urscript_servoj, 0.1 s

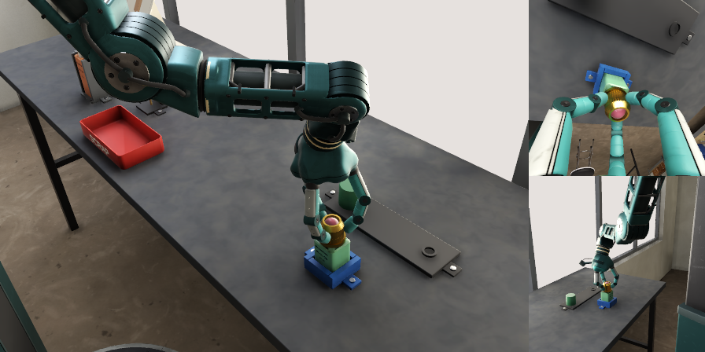R joints 21 24 60 23 -98 61, 475 -137 96, 3 -22 -97, 15 -96 23, 32, tips 0 -24 152, 21 12 152, -22 13 152. Torso joints 822. Base. Camera 206 -698 667, 23 77 -60, 94 -33 -6
servoj([0.3674, 0.4184, 1.0491, 0.4050, -1.7079, 1.0596])
rq_move(200)
set_thumb([0.000, -0.024, 0.152])
set_index([0.021, 0.012, 0.152])
set_middle([-0.022, 0.013, 0.152])
set_torso([0.822])
set_base([0.000, 0.000, 0.0000])

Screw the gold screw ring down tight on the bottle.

servoj([0.3752, 0.3898, 1.0958, 0.4667, -1.5308, 1.4586])
rq_move(225)
set_thumb([0.000, -0.010, 0.145])
set_index([0.001, 0.001, 0.142])
set_middle([-0.001, 0.001, 0.142])
set_base([0.000, 0.000, -0.0001])
